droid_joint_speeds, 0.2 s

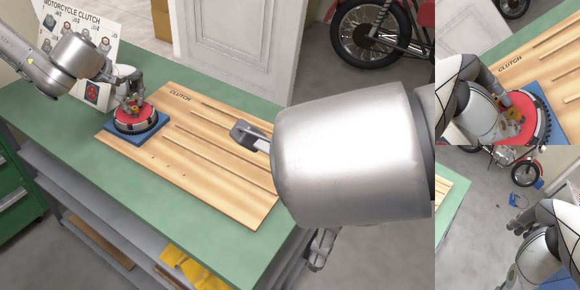R joints 81 93 -57 115 -93 75 -135, 535 -317 304, 0 0 -100, 100 0 0, 104, tips 9 -10 133, 25 112 135, 7 113 135, -11 113 131. L joints 76 80 -93 136 41 -74 108, 571 304 95, 0 -1 -100, -93 -37 0, 11, tips 15 -30 134, 17 -71 136, 7 -45 76, -11 -44 69. Torso joints 587. Camera 283 -391 659, 45 55 -71, 76 -65 -2

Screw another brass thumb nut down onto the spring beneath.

[0.02, 0.00, 0.01, -0.01, 0.02, 0.03, -0.01, 0.00, 0.000, 0.000, 0.000, 0.000, 0.000, 0.000, 0.000, 0.000, 0.000, 0.000, 0.000, 0.000, 0.24, -0.57, 0.13, -0.19, 0.96, -1.37, 1.79, 0.89, 0.000, 0.000, 0.000, -0.005, -0.005, 0.004, 0.000, 0.000, 0.000, -0.001, 0.005, 0.002, -0.012]
